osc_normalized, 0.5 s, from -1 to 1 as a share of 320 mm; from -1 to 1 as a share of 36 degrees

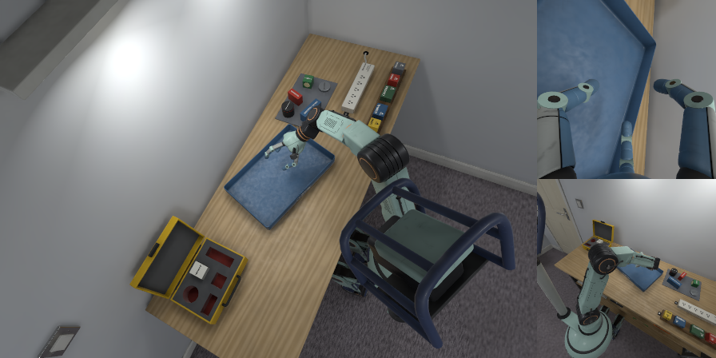R 507 -109 981, 54 48 -69, 84 -38 39, 86, tips 0 -51 147, 44 25 146, -44 25 146. Base. Camera 123 391 2085, 30 -33 -90, -89 -44 -14

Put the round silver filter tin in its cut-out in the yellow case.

[-0.015, -0.414, -0.003, 0.028, -0.021, -0.366, -0.22, 0.000, 0.000, 0.000, 0.000, 0.000, 0.000, 0.000, 0.000, 0.000, 0.000, 0.000, 0.000]
